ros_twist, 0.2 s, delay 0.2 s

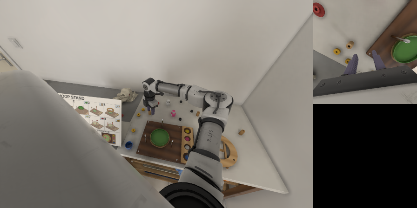R 622 400 97, 0 -1 -100, -25 -97 1, 42. Base. Camera 236 51 649, 58 45 -68, 61 -79 0

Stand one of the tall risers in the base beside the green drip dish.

twist: {linear: {x: 0.039, y: 0.047, z: -0.064}, angular: {x: 0.03, y: 0.01, z: 0.06}}
gripper: {position: 0.042}
cmd_vel: {linear: {x: 0.000, y: 0.000}, angular: {z: 0.00}}
